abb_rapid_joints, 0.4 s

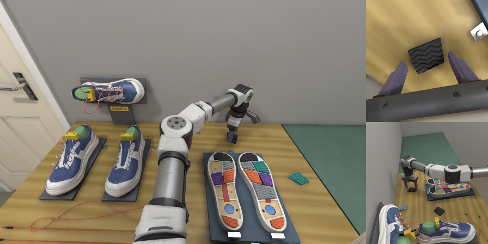R joints 20 92 93 56 87 89 69, 692 -494 828, 0 0 -100, -59 81 0, 73. Torso joints 568. Base. Camera 249 -35 1372, 72 -32 -62, -40 -91 0
MoveAbsJ [19.7,91.7,92.8,55.7,86.8,88.5,68.8], vmax, fine, tool0;
g_MoveTo 73.1;
Set_torso [568.4];
Set_base [0.0,0.0,0.0];

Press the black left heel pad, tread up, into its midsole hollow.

MoveAbsJ [19.6,91.0,93.2,55.7,87.2,87.8,68.8], vmax, fine, tool0;
Set_base [0.0,-0.1,0.0];
